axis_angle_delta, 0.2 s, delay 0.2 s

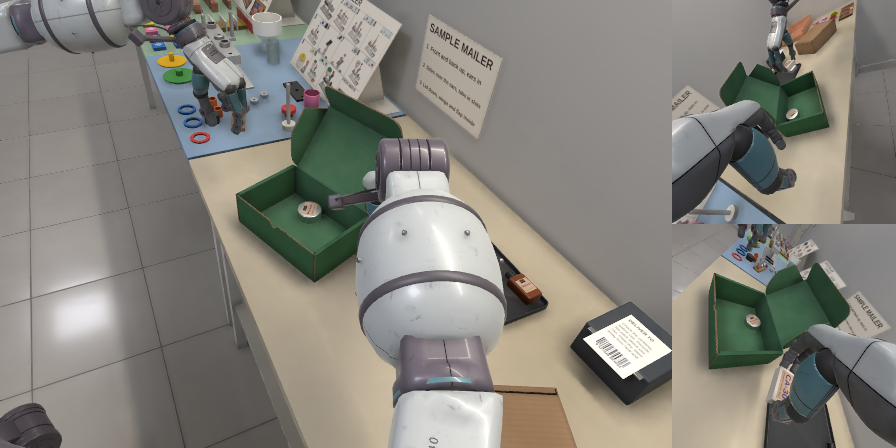R 779 -235 123, 12 -9 -99, 62 78 0, 58, tips 20 15 153, 30 93 154, 5 95 154. L 743 203 153, 0 0 -100, -39 92 0, 23, tips 21 -28 153, 22 -88 155, 9 -54 92. Base. Camera 285 -591 690, 53 51 -68, 73 -68 6

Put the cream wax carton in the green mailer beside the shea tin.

right position: -1.3 1.5 -0.1; rotation: -0.01 0.02 1.00 17.0; gripper: 4.3; thumb: 0.1 1.1 -0.1; index: 0.0 -0.6 -0.1; middle: 0.0 -0.4 -0.1
left position: 0.0 0.0 0.0; gripper: 2.3; thumb: 0.0 0.0 0.0; index: 0.0 0.0 0.0; middle: 0.0 0.0 0.0
base: 0.0 0.0 0.0
